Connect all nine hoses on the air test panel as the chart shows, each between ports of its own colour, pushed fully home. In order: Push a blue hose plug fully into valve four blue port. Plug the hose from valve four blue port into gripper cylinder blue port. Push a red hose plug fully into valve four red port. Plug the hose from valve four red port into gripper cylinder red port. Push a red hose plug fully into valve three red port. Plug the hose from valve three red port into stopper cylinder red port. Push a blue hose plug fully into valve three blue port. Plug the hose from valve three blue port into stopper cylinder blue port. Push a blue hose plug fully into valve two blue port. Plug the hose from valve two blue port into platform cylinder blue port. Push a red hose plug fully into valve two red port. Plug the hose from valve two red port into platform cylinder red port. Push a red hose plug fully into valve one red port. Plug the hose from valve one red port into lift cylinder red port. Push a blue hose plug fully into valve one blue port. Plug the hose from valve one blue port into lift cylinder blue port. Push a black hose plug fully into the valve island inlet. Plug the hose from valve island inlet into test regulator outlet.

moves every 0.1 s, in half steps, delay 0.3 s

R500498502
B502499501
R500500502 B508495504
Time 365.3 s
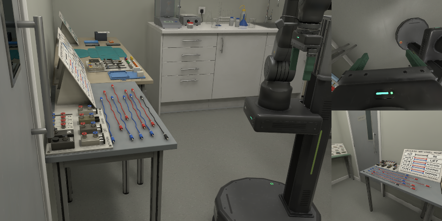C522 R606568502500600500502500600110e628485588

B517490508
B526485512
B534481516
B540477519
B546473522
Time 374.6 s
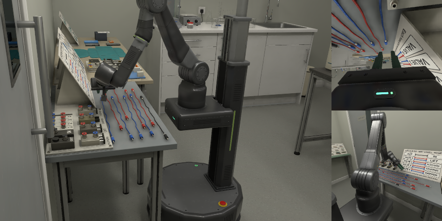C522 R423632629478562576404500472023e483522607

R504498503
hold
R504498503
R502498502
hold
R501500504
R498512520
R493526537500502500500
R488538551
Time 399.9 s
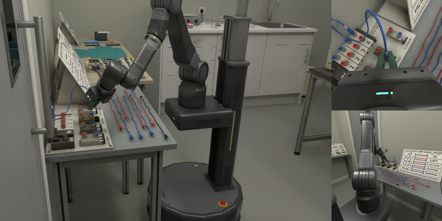C522 R423630568451578539562500578011e498522593

R502512502
hold
hold
hold
R502514502
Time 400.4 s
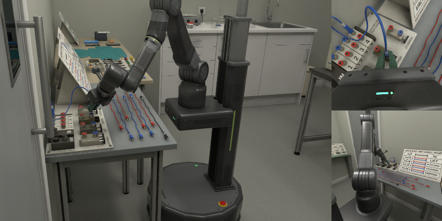C522 R423632568451578539562500578011e497523592

R504522503
R504528503
R502532502
R502526502
R502524502
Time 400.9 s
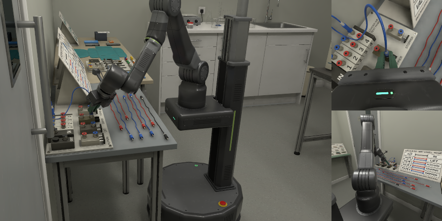C522 R423633568450577539562500578011e497524590

R502512502
R501502504
R502498502
hold
R504498503
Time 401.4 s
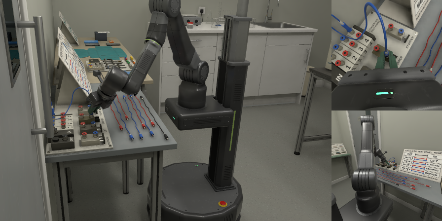C522 R423634568450577540562500578011e497524591

hold
R504498503498500500512
hold
hold
hold
hold
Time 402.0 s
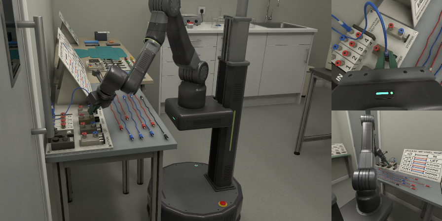C522 R423634568451578538562501578011e497523591

hold
R502496500
R514476490
R528454481
R542434473500500498500
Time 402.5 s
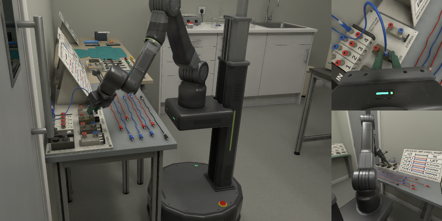C522 R423634568451578539562500578023e497523591

R548424473499494496500
R550424485492476488500
R548430505486460477500
R534444527485450471500
R518462542488446469500
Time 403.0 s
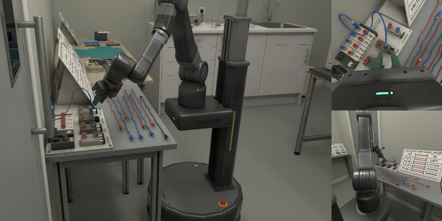C522 R434618562451581533556500583023e508515599

R504482562492446468500
R494494574494446466500
R489498579497444465500
R488500581501444465500
R488500581506444467500
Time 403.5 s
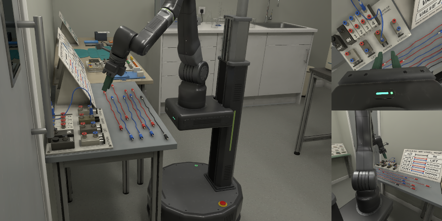C522 R438609574468595504511500599023e515504622

R488500581508444467500
R488506581513444466500
R488514581516446469500
R487522579520446471500
R487528579522444472500
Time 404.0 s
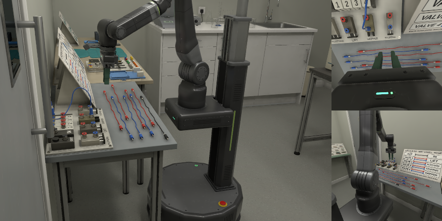C522 R435610595499600499461500592023e508504628

R487530579525444474500
R487530579527444477500
R487528577530444481500
R487528579532444484500
R487530579533444488500
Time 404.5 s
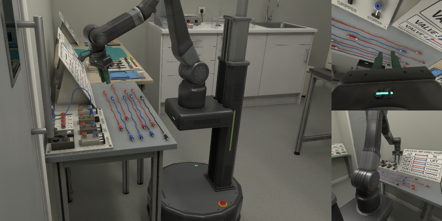C522 R431617616518595523421500561023e494510625

R485530579534446490500
R485528577536444495500
R483528576535444497500
R483526576535444501500
R484526574534446504500
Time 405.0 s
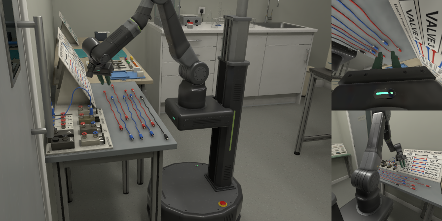C522 R427625637509581558401500515023e486514621

R486522561527454507500
R490518541519466506500
R496510522509480504500
R500504508504490503500
hold
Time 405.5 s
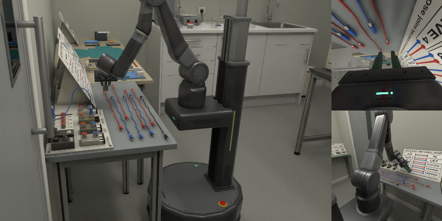C522 R423631654479563575404500473023e481517623

hold
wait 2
R496512520
R491528537
R487538548
R487540548
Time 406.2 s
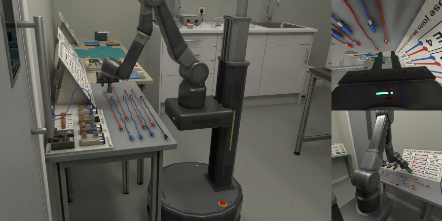C522 R423632655475562575405500469023e481517623

R490538541
R494534529
R497528518
R498522510
R501512504
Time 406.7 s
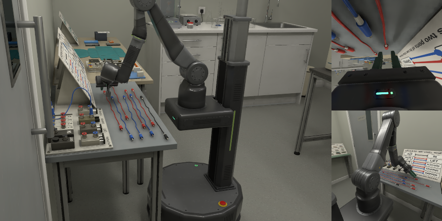C522 R419642667476562575405500469023e469524629

hold
hold
R502500500500502500477
hold
hold
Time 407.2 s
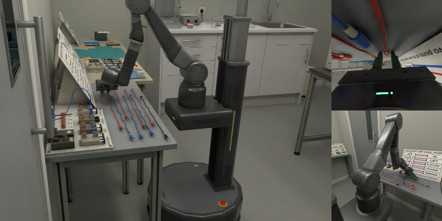C522 R419646669475562575405500469023e466526630

hold
hold
hold
hold
hold
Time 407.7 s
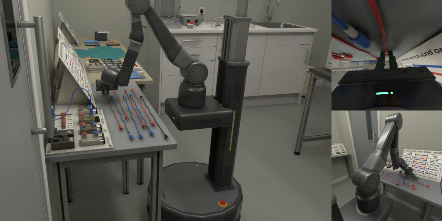C522 R419646669476562575405500470011e466526630

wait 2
R500474500496504499500
R500450498490514498500
R505438483482530497500
R510444461474544497500
R514454436470552498500
R518462418468554498500
R518466408467554502500
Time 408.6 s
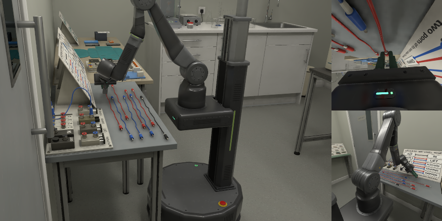C522 R419637666488569571401499484011e476519630

R518468406466554506500
R518466408466554508500
R517466410467554512500
R517466410471554515500
R515466409472554517500
